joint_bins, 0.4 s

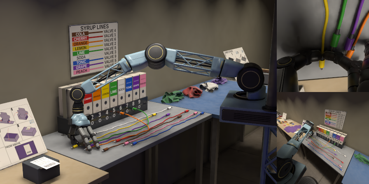R joints -6 75 33 51 -25 61 -133, 888 333 6, -8 16 -98, -95 30 13, 0, tips 0 -14 158, 30 109 169, 0 10 160, -30 107 170. Torso joints 583. Base. Camera -78 2043 781, 34 -91 -24, -94 -35 0

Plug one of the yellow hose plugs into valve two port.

136 105 128 148 136 129 148 1 128 128 128 128 128 128 128 128 128 128 131 126 128 128 128 128
